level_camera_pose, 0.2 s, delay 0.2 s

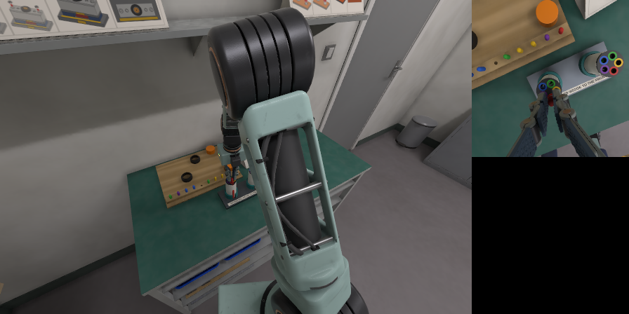R -18 579 490, -3 99 10, 95 0 32, 11. Base. Camera 735, 0 69 72, 100 0 0
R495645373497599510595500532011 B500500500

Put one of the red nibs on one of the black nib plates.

R495647373497599510595500532007
